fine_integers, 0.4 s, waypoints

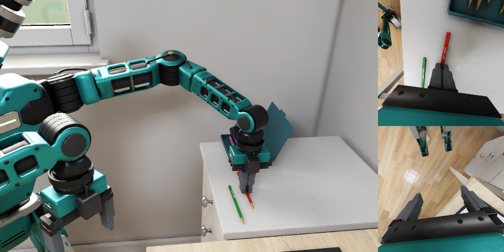R 409 10 133, 0 0 -100, 0 100 0, 94. L 489 460 13, 0 0 -100, 69 72 0, 7. Camera 834 -219 598, -55 69 -47, 78 63 0
40932,1027,13314,-3,-31416,-9,9400,48861,45979,1310,11660,29146,24,678

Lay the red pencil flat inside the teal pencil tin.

40932,1025,13311,-3,-31416,-8,9400,48187,46628,4561,11625,29179,-61,0
